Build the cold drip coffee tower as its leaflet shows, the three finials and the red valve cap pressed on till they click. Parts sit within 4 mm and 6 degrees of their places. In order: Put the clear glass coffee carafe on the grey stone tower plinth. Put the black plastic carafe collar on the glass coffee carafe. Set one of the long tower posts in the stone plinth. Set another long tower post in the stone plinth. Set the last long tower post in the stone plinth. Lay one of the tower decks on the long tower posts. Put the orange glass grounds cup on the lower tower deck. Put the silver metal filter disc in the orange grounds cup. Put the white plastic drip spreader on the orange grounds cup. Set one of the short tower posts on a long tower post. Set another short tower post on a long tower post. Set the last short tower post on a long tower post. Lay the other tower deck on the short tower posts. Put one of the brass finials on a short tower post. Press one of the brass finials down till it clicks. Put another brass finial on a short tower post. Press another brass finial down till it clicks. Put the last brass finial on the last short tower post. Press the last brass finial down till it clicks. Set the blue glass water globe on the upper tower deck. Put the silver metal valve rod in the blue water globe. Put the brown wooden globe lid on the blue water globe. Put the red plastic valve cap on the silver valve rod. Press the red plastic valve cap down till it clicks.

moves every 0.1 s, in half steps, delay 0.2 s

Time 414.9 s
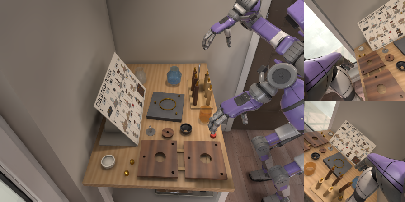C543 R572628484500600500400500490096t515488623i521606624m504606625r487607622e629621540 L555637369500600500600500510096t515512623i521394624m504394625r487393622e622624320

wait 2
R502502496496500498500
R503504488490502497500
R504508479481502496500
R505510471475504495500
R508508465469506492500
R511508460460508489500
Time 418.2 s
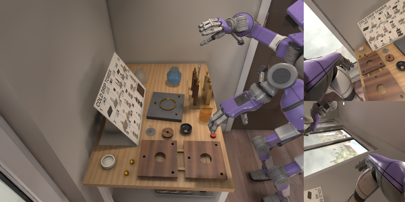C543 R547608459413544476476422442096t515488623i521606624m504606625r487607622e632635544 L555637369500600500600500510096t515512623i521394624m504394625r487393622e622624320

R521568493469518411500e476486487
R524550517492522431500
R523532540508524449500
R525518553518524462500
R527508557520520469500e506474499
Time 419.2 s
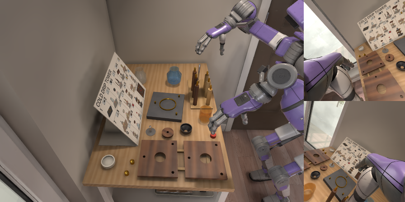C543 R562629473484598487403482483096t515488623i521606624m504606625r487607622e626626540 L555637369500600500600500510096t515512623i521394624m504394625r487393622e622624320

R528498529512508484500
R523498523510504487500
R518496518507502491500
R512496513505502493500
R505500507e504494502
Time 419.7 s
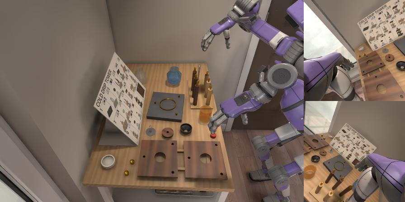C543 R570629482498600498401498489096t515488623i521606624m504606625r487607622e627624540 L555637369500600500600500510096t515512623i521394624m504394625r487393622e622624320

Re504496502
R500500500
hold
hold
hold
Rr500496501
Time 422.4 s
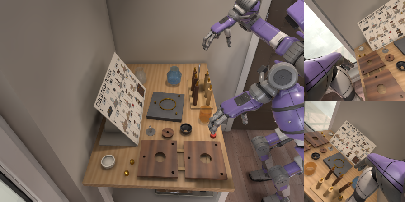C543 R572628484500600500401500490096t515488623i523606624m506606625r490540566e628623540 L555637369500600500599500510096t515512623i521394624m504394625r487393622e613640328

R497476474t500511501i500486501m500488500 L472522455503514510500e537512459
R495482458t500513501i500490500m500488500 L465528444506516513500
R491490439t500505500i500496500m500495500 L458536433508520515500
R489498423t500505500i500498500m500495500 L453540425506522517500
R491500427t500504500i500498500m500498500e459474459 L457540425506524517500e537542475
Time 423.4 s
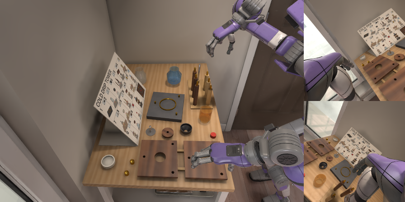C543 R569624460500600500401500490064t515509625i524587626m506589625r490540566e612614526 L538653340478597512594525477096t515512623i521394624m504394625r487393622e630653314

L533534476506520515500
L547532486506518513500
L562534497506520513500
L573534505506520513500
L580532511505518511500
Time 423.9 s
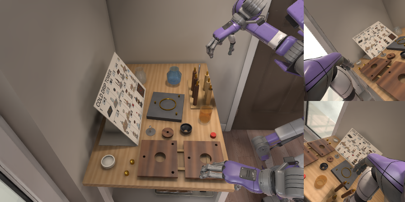C543 R568623459500600500401500490069t515505625i524589626m507589625r490540566e611613524 L546663333468592523584539462096t515512623i521394624m504394625r487393622e645660308

L587530518505518509500e593514485
L589528521505518509500e583540504
L591530521505518509500e577560519
L593532519505518511500e576568531
L595532519505518511500e574572541
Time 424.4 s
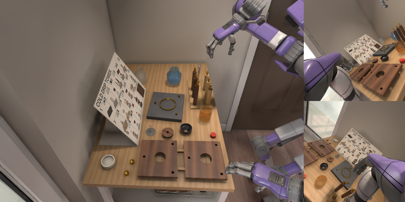C543 R568623459500600500401500490069t515505625i524589626m507589625r490540566e611613524 L569670338461586532571550451096t515512623i521394624m504394625r487393622e669666304

L585528516505516509500
L572526515505514505500
L554518512502512504500
L539514507502510502500
L523510505
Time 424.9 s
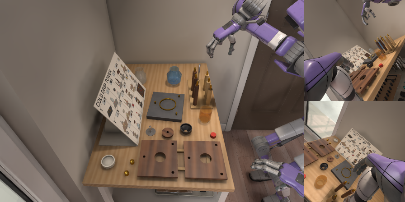C543 R569623459500600500401500490069t515505625i524589626m507589625r490540566e611613524 L591677343457580541558559444096t515512623i521394624m504394625r487393622e688683315

L506504503500502500500
hold
L500500500
hold
R502494500e494502497 L500494500e497498504
R502480500e485504490 L500480500e493492509
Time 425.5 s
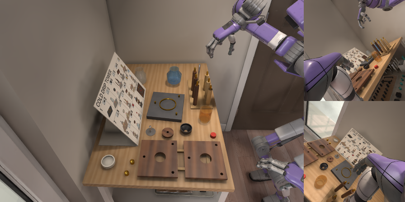C543 R568623459500600500401500490069t515505625i524589626m507589625r490540566e611613524 L595679344458580543555560442096t515512623i521394624m504394625r487393622e691686318

R502464500500500502500e480496484 L500464500e491482509
R500452500e479486480 L500452500e491472505
R500446500e481478476 L500446500e490466501
R500452500e485476480 L500450500e492466501
R500458500e490476485 L500458500e494468503
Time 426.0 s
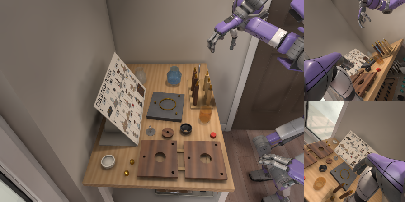C543 R569616459499600500401499490069t515505625i524589626m507589625r490540566e607612521 L595671344458580543555560442096t515512623i521394624m504394625r487393622e689682320

R498464500e495474489 L500464500e497470504
R500464500e499470492 L500464500e497468504
R500466500e502466498 L500466500e499468506
R498478500e504472502 L500478500e499474508
R498496500500500498500
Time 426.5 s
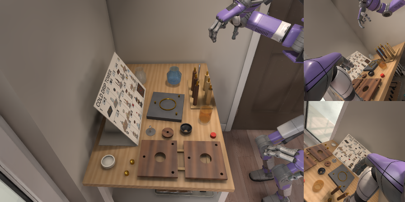C543 R569604459499600500401499490069t515505625i524589626m507589625r490540566e605605517 L595659344458580543555560442096t515512623i521394624m504394625r487393622e687673320

hold
hold
hold
hold
hold
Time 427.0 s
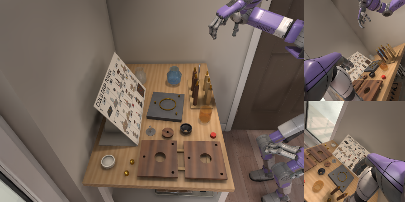C543 R569601459500600500401500490070t515505625i524589626m507589625r490540566e606602518 L595657344458580543555560442096t515512623i521394624m504394625r487393622e688670321

B503496502
B506490504
B510484506
R496502504 B513479509
B516475511
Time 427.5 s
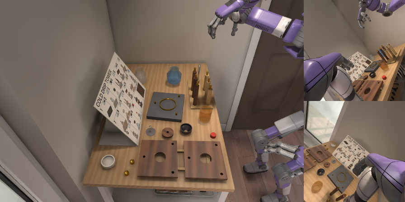C543 R567601460500600500401500489070t515505625i524589626m507589625r490540566e604601519 L594656345458580543556560443096t515512623i521394624m504394625r487393622e687670323

B519471513
B521468513
B523466514
B523465515
B522466515
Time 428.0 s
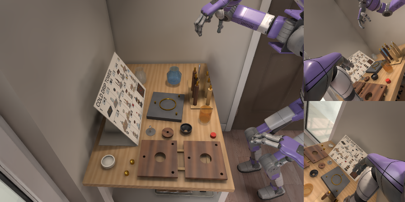C543 R553601469500600500401500484070t515505625i524589626m507589625r490540566e589602528 L586656355456580541558560445096t515512623i521394624m504394625r487393622e680670336

B521467514
B520470513
B518473512
B515477510
B511482507
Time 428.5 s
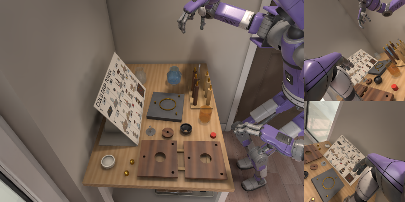C543 R537601478500600500402500479070t515505625i524589626m507589625r490540566e569602539 L576656366454580538561560449096t515512623i521394624m504394625r487393622e671670353

B508487505
R502498498 B505493503
hold
hold
hold
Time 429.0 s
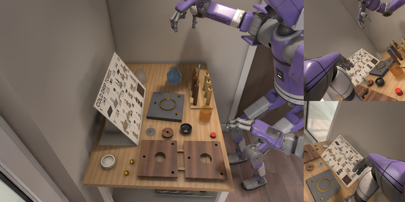C543 R530601482500600500403500477070t515505625i524589626m507589625r490540566e560602544 L572656371453580537562560450096t515512623i521394624m504394625r487393622e666670360

hold
hold
hold
hold
R486510506500502500500e506502512
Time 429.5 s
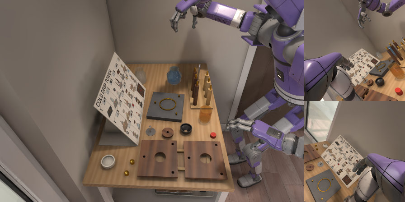C543 R531601482500600500403500477070t515505625i524589626m507589625r490540566e560601544 L572656370453580537562560450096t515512623i521394624m504394625r487393622e666670360

R470522514500504500500e514496522
R452532522500506500500e518500530
R438540527500506500500e516512530
R428550533500508500500e510522522
R420556535500510500500
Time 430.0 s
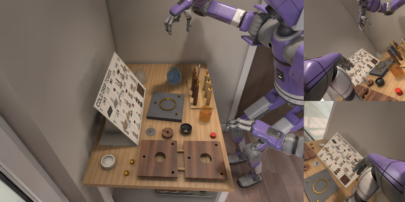C543 R523606485500600500402500480070t515505625i524589626m507589625r490540566e562601548 L572656371453580537562560450096t515512623i521394624m504394625r487393622e666670360

R416558537500510502500
R418558537500510502500
R418560539500510502500
R418560539500510502500
R424562541500512502500
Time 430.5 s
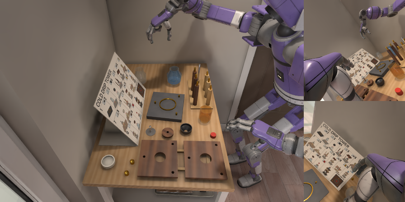C543 R503620494501600500401501488070t515504625i524589626m507589625r490540566e563609552 L572656371453580537562560450096t515512623i521394624m504394625r487393622e666670360

R432566541500512502500
R442570545500512502500
R446576549500514502500
R453576552500514502500
R459580552500514502500
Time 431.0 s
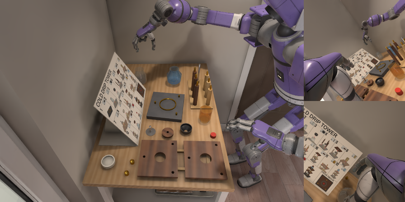C543 R481640507501600500400501500070t515504625i524589626m507589625r490540566e562616551 L572656370453580537562560450096t515512623i521394624m504394625r487393622e666670360

R463584556500514502500
R465582554500514500500
R472574546500512500500
R480564534500508502500
R490550520500504502500e502512500
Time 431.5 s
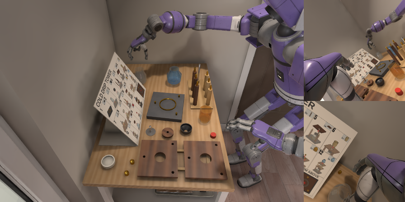C543 R471662522501600500401501513070t515504625i524589626m507589625r490540566e562625550 L572656371453580537562560450096t515512623i521394624m504394625r487393622e666670360

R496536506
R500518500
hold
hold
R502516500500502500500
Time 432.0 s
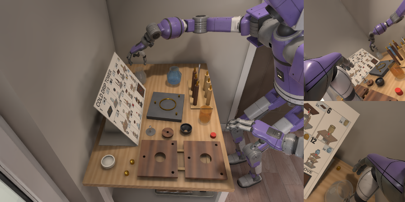C543 R469672525500600500401500516070t515504625i524589626m507589625r490540566e563628550 L572656370453580537562560450096t515512623i521394624m504394625r487393622e666670360

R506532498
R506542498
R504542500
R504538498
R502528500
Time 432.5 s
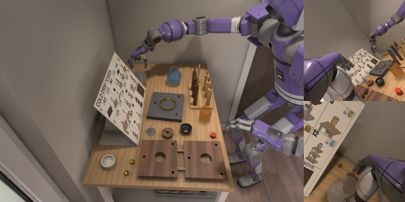C543 R470679525500600500401500516070t515504625i524589626m507589625r490540566e564631550 L572656371453580537562560450096t515512623i521394624m504394625r487393622e666670360

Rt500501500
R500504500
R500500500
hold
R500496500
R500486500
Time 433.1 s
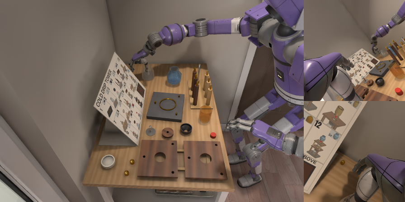C543 R470684525500600500401500516070t515504624i524589626m507589625r490540566e564634550 L572656370453580537562560450096t515512623i521394624m504394625r487393622e666670360

R500470500
R500458500
R500452500
R500460500
R500468500
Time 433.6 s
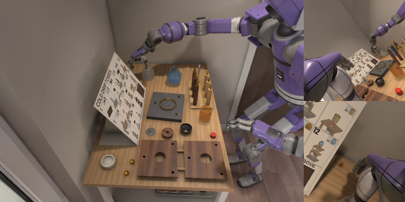C543 R470678525500600500401500517070t515504624i524589626m507589625r490540566e564631551 L572656371453580537562560450096t515512623i521394624m504394625r487393622e666670360

R500484500
hold
hold
hold
R500500498e498508496
Re498524490
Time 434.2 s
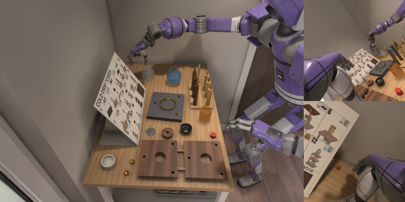C543 R470672525500600500401500516070t515504624i524589626m507589625r490540566e563629551 L572656371453580537562560450096t515512623i521394624m504394625r487393622e666670360

Re500536486
Re498540482
Re498538480
Re498534478
Re498536474
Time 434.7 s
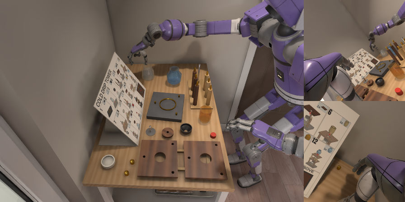C543 R470672525500600500401500516070t515504624i524589626m507589625r490540566e563636548 L572656371453580537562560450096t515512623i521394624m504394625r487393622e666670360

Re496536470
Re496534468
Re496530466
R498500500e496528462
Re496522468
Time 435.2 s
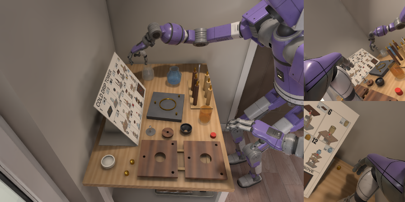C543 R470672525500600499401500516070t515504624i524589626m507589625r490540566e563646541 L572656371453580537562560450096t515512623i521394624m504394625r487393622e666670360

hold
R502500500
hold
hold
R500500502
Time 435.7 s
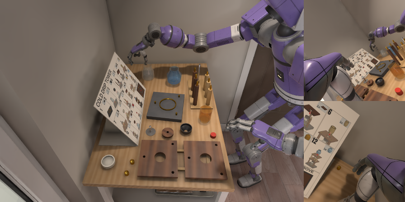C543 R470672525500600500401500516070t515504624i524589626m507589625r490540566e563650535 L572656370453580537562560450096t515512623i521394624m504394625r487393622e666670360

R512494510
R526490520
R540484530
R550484536
R542492532
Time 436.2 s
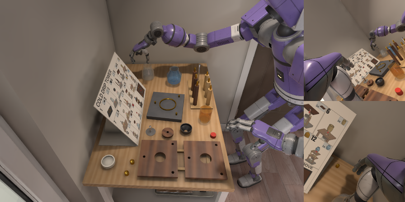C543 R474670528500600500401500516070t515504624i524589626m507589625r490540566e564651538 L572656370453580537562560450096t515512623i521394624m504394625r487393622e666670360

R530502522
R516514512
R506524504
R502518502
R500506500
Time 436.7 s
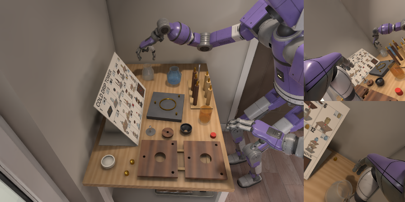C543 R482671534500600500401500516070t515504624i524589626m507589625r490540566e572655546 L572656370453580537562560450096t515512623i521394624m504394625r487393622e666670360

hold
hold
R500516500
R500534500
R500544500
R500544500502500500500
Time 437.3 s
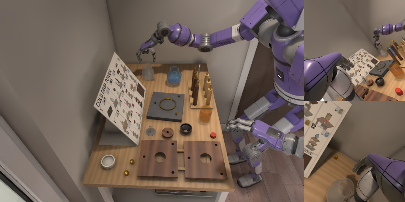C543 R482674534500600500401500516070t515504624i524589626m507589625r490540566e573656546 L572656370453580537562560450096t515512623i521394624m504394625r487393622e666670360

R500540500
R500530500
R500516500
hold
hold
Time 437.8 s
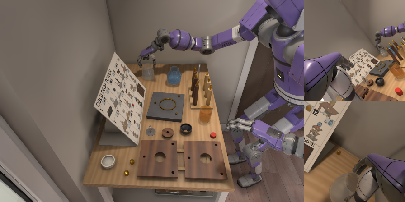C543 R482684534500600501401500516070t515504624i524589626m507589625r490540566e575660546 L572656370453580537562560450096t515512623i521394624m504394625r487393622e666670360

Rt500502500i500498500m500497500
Rt500505500i500496500m500495500
Ri500495500m500495500
Rt500504500i500495500m500495500
Rt500504500i500495500m500495500
Rt500504500i500495500m500495500
Rt500504500i500495500m500495500
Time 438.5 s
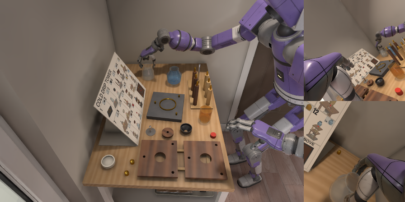C543 R482685534500600501401500516060t515509624i524584625m507583625r490540566e576661546 L572656370453580537562560450096t515512623i521394624m504394625r487393622e666670360

Rt500504500i500495500m500495500
Rt500504500i500495500m499500500
Rt500503500i500499500m500499500
Rt500507499i500498499m500497499r500500498
Rt501512499i499495499m500495499r500500497
Rr500500497
Rt501512499i499493500m500494499r500500497
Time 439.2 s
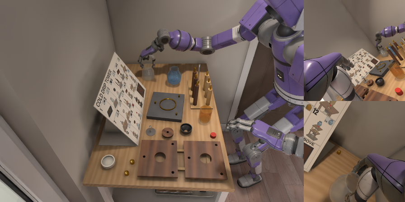C543 R482684534500600501401500516050t515513625i524579625m506578625r490540566e576661546 L572656370453580537562560450096t515512623i521394624m504394625r487393622e666670360

R500496500m500493499r500500497
R500482500r500500497
R500462500r500500497
R500440500502502500500
R500422500m500494499r500501497
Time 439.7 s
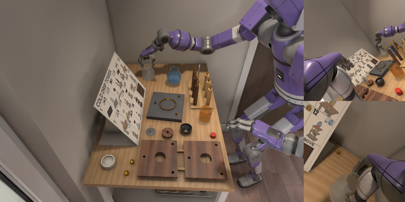C543 R482683534500600501401500516048t515514625i523578626m506577625r490540561e575660546 L572656371453580537562560450096t515512623i521394624m504394625r487393622e666670360

R500408500
R498396500
R500392498i500494499r500501499
R502398496500498500500
R506408494500494500500
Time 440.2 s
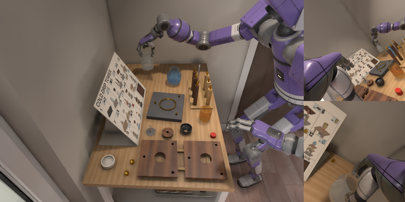C543 R482661535500600502402500517048t516514625i523578626m506577626r490541557e568651546 L572656371453580537562560450096t515512623i521394624m504394625r487393622e666670360

R512426488500488498500r500501499
R520448482500482500500
R528466474498476500500
R534484466498470500500
R538496456500468500500
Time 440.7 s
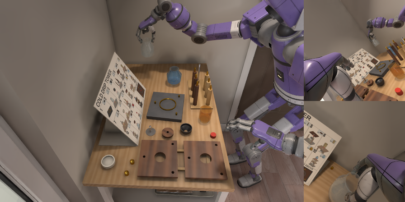C543 R485639532500600502400500509048t516514625i524578626m507577626r490543556e562640544 L572656370453580537562560450096t515512623i521394624m504394625r487393622e666670360

R537504444500470498500e508514504
R535504434498470498500e508504510
R531504422498474498500e506494512
R529504408498476498500e498490502
R527504402498480500500e490492488
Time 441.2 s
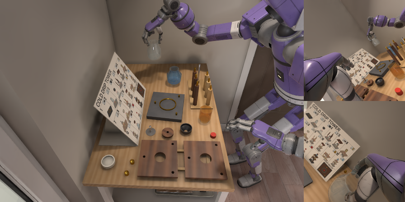C543 R495637519500600501402500480048t516514625i524578626m507577626r490543556e564642546 L572656370453580537562560450096t515512623i521394624m504394625r487393622e666670360

R527504396498480500500e482498472
R525502394500482500500e480490470
R525502396500482498500e478490464
R523502400498482500500
R523508402498482500500
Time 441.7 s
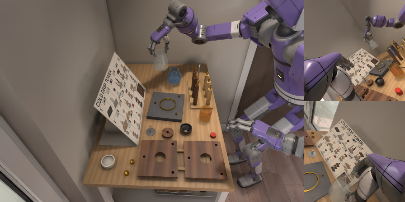C543 R502639491500600502408500461048t516514625i524578626m507577626r490543556e561640542 L572656371453580537562560450096t515512623i521394624m504394625r487393622e666670360

R521520414498486500500
R519534426498488500500
R513550448500490500500
R508568464500492500500
R506582480
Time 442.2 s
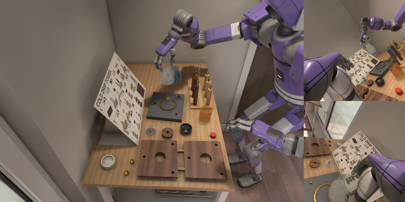C543 R508643467500600501415500448048t516514625i524578626m507577626r490543556e557643529 L572656370453580537562560450096t515512623i521394624m504394625r487393622e666670360

R504594492
R500586498
R500576500
R500556500
R500536502
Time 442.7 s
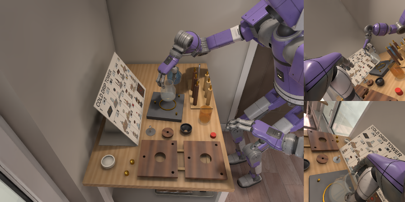C543 R510666461500600501416501445048t516514625i524578626m507577626r490543556e563654530 L572656371453580537562560450096t515512623i521394624m504394625r487393622e666670360

R500516500
R500504500
hold
hold
R500502500
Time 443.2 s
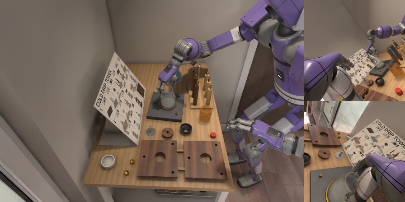C543 R510675461500600501416500445048t516514625i524578626m507577626r490543556e566659531 L572656371453580537562560450096t515512623i521394624m504394625r487393622e666670360

R498508502498500498500
R498512502
R500512500500500500500
R500510500
R500508500
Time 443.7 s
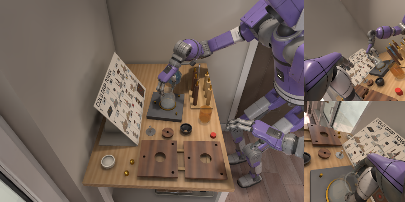C543 R509677461501600500417501445048t516514625i524578626m507577626r490543556e567659532 L572656371453580537562560450096t515512623i521394624m504394625r487393622e666670360

R500506500
hold
hold
hold
Li501500500r500508501
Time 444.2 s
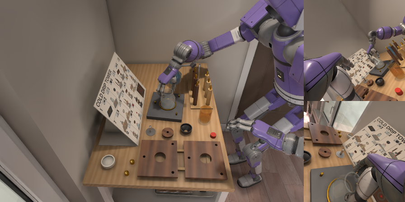C543 R509678461500600500417500445048t516514625i524578625m507577625r490543556e568660532 L572656370453580537562560450096t515512623i521394624m504394625r487393622e666670360

Li502500500m501500500r500538496
Li502500500m502500500r502563471
Lr502553450
Lr503527454
Lr501505473
Lr500500491
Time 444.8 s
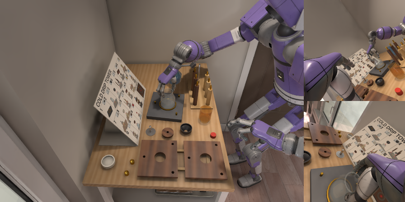C543 R509678461500600500417500445048t516514625i524578625m507577625r490543556e568660532 L572656370453580537562560450096t515512623i523394624m506394625r489459583e666670360

Lr500499496
Rt500506499i500497499m500497499 L494504506498500498500t500495501i501509501m500506500
Rt500499500i500499500m500499500 L486508518496498494500t500489501i501514501m500511500
R500500502i500501500m500501500 L474516532494494490500t500489501i500513500m500512500r500500499
R500498502t500499500i500502500m500502500 L462522544492492486500t500494500i500504500m500510500
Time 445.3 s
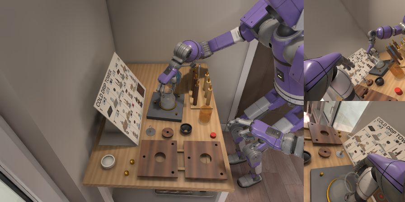C543 R509678461500600500417500445049t516513624i524578625m507577625r490543556e568660532 L571657371454581537563559449096t515509624i524400625m506397625r490460567e666670360

R500496500t500498500i500503500m500503500 L451528554490492484500t500495500i500502500m500505500
Rt500497500i500503500m500503500 L443532565486492480500t500495500i500503500m500501500
R500490500t500493500i500508500m500509500r500499504 L437536571486490478500t500488501i500507500m500504500r500500498e434480473
R500478500t499493500i499508500m500509500r500499505 L437536571486488478500t500497500i500501500m500502500r500501500e416494489
R500470498t499495500r500499505 L437536571486490480500t500501500i500498500m500501500r500500501e402508507
